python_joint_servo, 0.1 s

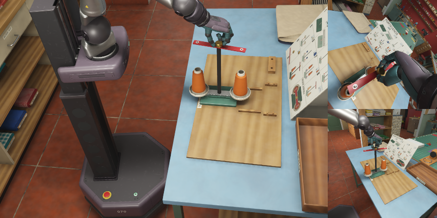R joints 44 14 26 106 31 32 -59, 530 -94 295, 3 1 -100, 96 27 4, 21, tips 15 28 124, 24 63 125, 6 65 125, -10 40 66, -21 39 59. Torso joints 773. Base. Camera 465 -1248 1186, -10 68 -73, 99 3 -11
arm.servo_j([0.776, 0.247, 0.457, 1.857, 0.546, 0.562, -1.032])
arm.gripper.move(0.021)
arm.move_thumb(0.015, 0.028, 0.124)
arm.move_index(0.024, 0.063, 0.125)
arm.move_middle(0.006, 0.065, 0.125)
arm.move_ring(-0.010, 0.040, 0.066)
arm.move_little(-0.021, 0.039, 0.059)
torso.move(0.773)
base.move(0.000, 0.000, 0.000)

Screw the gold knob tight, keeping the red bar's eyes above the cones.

arm.servo_j([0.654, 0.200, 0.366, 1.903, 0.421, 0.447, -0.722])
arm.gripper.move(0.005)
arm.move_thumb(0.018, 0.058, 0.113)
arm.move_index(0.022, 0.050, 0.121)
arm.move_middle(0.006, 0.052, 0.119)
arm.move_ring(-0.010, 0.040, 0.063)
arm.move_little(-0.021, 0.039, 0.057)
